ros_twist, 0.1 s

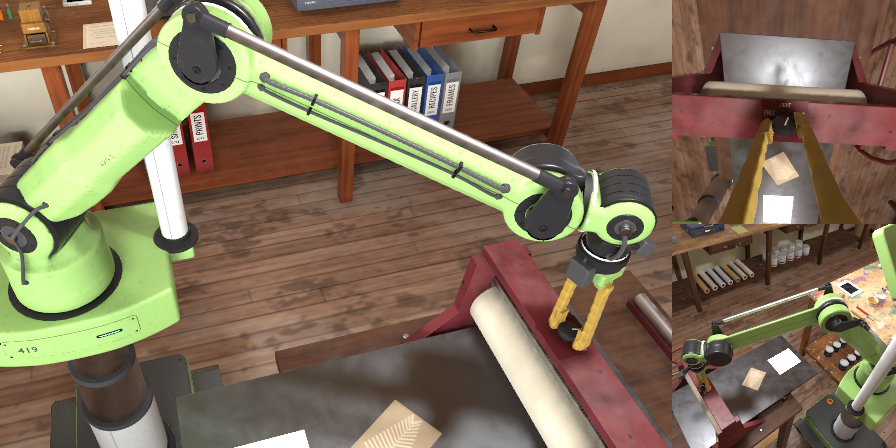R 480 781 1070, 0 0 -100, 96 26 0, 32. Camera 975 238 1864, -70 22 -68, 28 96 2

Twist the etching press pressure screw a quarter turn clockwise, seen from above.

twist: {linear: {x: 0.000, y: 0.000, z: 0.000}, angular: {x: -0.04, y: 0.02, z: -0.58}}
gripper: {position: 0.000}
